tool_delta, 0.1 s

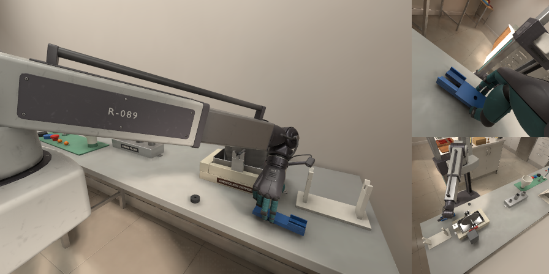R 202 388 476, 0 100 1, -53 1 -85, 33, tips 15 20 122, 24 69 123, 5 68 122, -8 29 72, -16 29 63. Base. Camera 416, 1 31 95, 100 -3 0

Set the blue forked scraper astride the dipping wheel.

R499495477500500485485t505543480i497477493m500478490r500500499l501500501 B500500500
